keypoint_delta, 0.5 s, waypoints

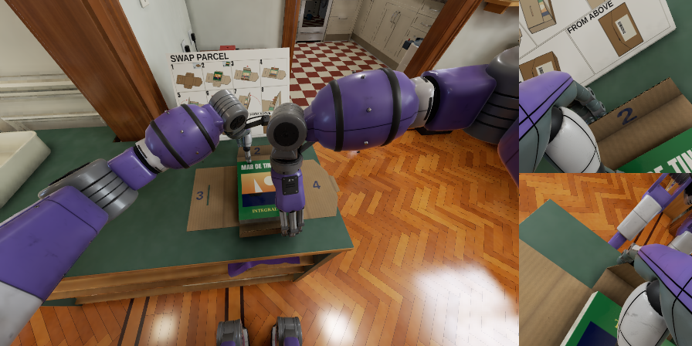R 74 411 229, -3 93 36, 15 36 -92, 96, tips 15 -35 107, 21 130 107, 4 130 109, -12 130 105. L -38 430 420, 13 98 -17, 8 -18 -98, 58, tips 15 -10 124, 21 -84 125, 4 -84 125, -13 -84 121. Base. Camera 475, 0 79 61, 100 0 0

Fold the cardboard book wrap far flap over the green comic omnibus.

R500501501500499500499500500t500500500i499496502m499498500r500500500 L500501501500497493499500502t500503500i500498500m500498499r500497500 B500500500
